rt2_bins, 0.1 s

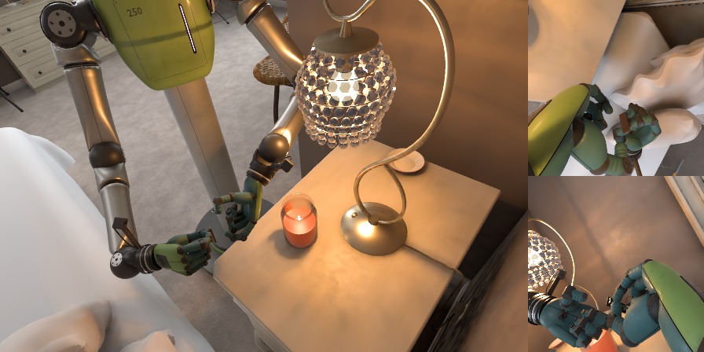R 591 -45 908, -21 97 -10, 85 24 47, 0, tips 18 40 106, 20 53 107, 6 43 71, -10 40 63, -21 39 57. L 578 -26 914, 22 -97 9, -48 -3 88, 29, tips 16 -16 107, 16 -77 108, 6 -44 74, -10 -40 66, -21 -39 60. Camera 1012 19 1465, -69 13 -71, 33 93 -15

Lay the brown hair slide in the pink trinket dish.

0 128 128 128 128 128 128 254 128 128 128 128 128 128 128 128 128 128 128 128 128 128 128 128 128 128 128 128 128 178 128 128 128 128 128 128 128 128 128 128 128 128 128 128 128
